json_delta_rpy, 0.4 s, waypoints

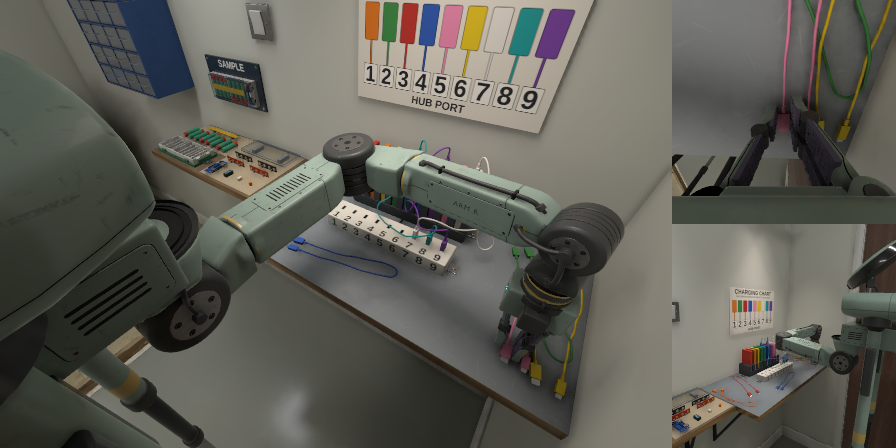R 546 -394 21, 0 0 -100, 6 -100 0, 16. Base. Camera 168 -330 534, 58 47 -66, 60 -80 -4

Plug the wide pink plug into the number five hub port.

{"arm": {"position": {"x": 4.0, "y": 3.0, "z": 30.0}, "rotation": {"roll": 0.4, "pitch": -2.1, "yaw": 13.5}, "grip": 0.12}, "base": {"forward": -0.4, "left": 0.0, "turn_left": 0.0}}
